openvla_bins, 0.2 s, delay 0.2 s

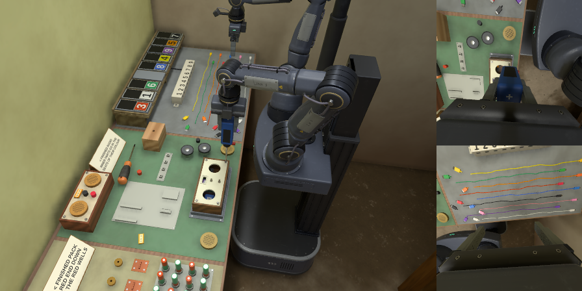R 74 -447 1531, -2 69 72, 17 -71 68, 110. L 33 -64 1184, -1 69 72, 99 12 -10, 42. Base. Camera 1890, 2 -69 -72

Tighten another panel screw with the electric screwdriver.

128 128 128 128 128 128 255 128 130 130 128 128 128 74 128 128 128
